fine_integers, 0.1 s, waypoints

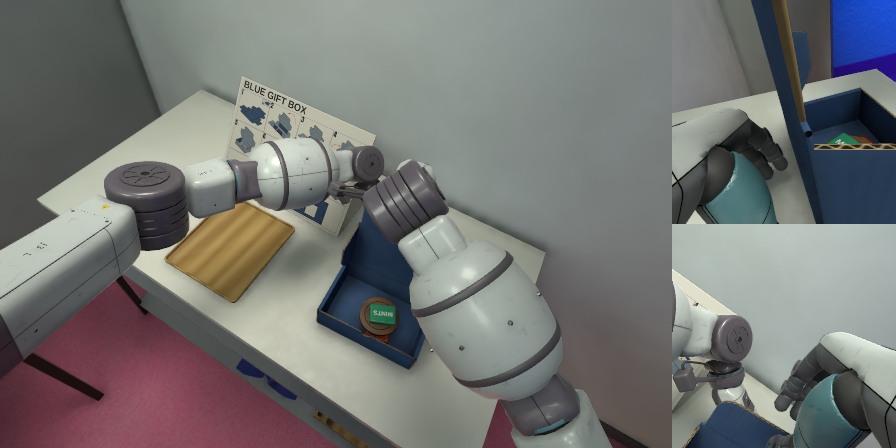R 735 13 318, 17 2 -99, 98 10 17, 28, tips 21 34 153, 30 82 155, 6 82 154. L 767 31 73, -33 -4 -94, -18 98 2, 80, tips 21 -8 153, 30 -108 155, 6 -108 155. Camera 264 -98 883, 53 28 -80, 54 -84 7
73536,1253,31802,20270,22420,1922,2782,2102,3400,15281,2981,8211,15466,621,8232,15424,76729,3125,7268,2587,-27892,166,7973,2138,-770,15337,2973,-10792,15452,557,-10774,15482

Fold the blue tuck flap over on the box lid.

73465,1344,31811,20204,22462,1909,2792,2126,3311,15332,2977,8174,15420,622,8248,15431,76622,3138,7296,2587,-27896,165,8017,2149,-741,15337,2970,-10811,15451,559,-10793,15485
